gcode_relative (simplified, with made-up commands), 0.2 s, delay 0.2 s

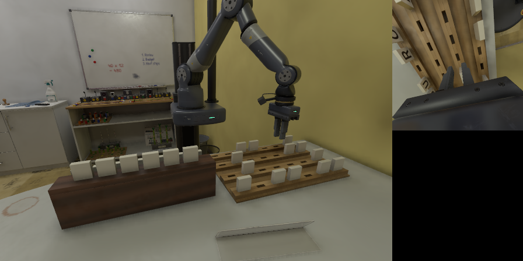R 445 288 111, 0 -1 -100, -100 -9 0, 21. Base. Camera 1018 -149 359, -93 17 -32, 19 98 -3

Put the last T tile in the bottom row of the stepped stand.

G91 G1 X-2.2 Y15.3 Z-9.2
